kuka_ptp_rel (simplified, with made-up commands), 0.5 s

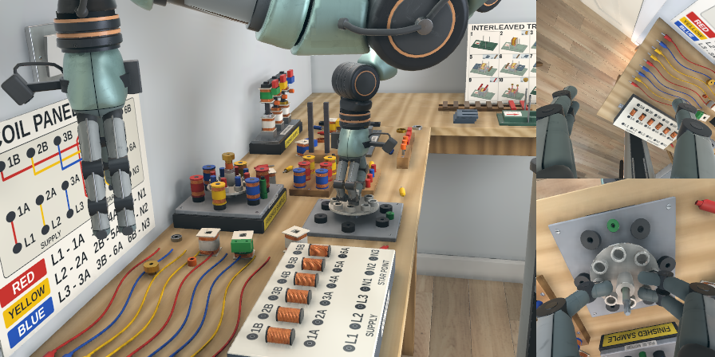R joints -47 26 113 21 -62 -41, 159 -330 849, 4 3 -100, 62 78 5, 30, tips 0 -25 129, 12 23 130, -12 23 131. L joints 39 -14 69 -11 -109 95, 599 129 1081, 0 0 -100, 0 -100 0, 126, tips 0 75 145, 12 -74 147, -12 -74 147. Torso joints 915. Base. Camera 573 731 1288, -21 -92 -32, -97 24 -5

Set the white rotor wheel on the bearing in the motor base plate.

R: PTP_REL {A1 -0.81, A2 2.04, A3 3.88, A4 0.08, A5 -2.81, A6 1.46}
R: GRIP(30.7)
L: PTP_REL {A1 0.02, A2 0.00, A3 -0.07, A4 0.01, A5 0.04, A6 0.01}
